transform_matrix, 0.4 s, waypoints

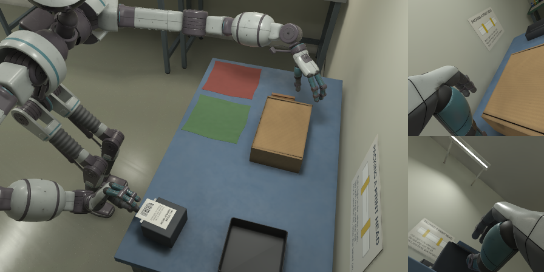R 587 -480 922, 99 -10 -9, 9 -1 100, 35, tips 21 30 153, 30 85 155, 6 86 155. L 1084 194 991, 26 -17 -95, -66 69 -30, 105, tips 21 5 154, 29 -120 155, 6 -121 154. Base. Camera 997 -1006 1939, -20 65 -74, 96 29 0
right matrix: 0.102 0.089 0.991 0.587 0.995 -0.010 -0.101 -0.480 0.000 0.996 -0.089 0.922; gripper: 0.035; thumb: 0.021 0.030 0.153; index: 0.030 0.085 0.155; middle: 0.006 0.086 0.155
left matrix: -0.704 -0.662 0.257 1.084 -0.708 0.685 -0.171 0.194 -0.063 -0.303 -0.951 0.991; gripper: 0.105; thumb: 0.021 0.005 0.154; index: 0.029 -0.120 0.155; middle: 0.006 -0.121 0.154
base: 0.000 0.000 0.000

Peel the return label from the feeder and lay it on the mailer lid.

right matrix: 0.102 0.070 0.992 0.616 0.995 -0.006 -0.102 -0.484 -0.001 0.998 -0.070 0.925
left matrix: -0.704 -0.662 0.257 1.084 -0.708 0.685 -0.172 0.194 -0.063 -0.303 -0.951 0.991; index: 0.030 -0.120 0.155
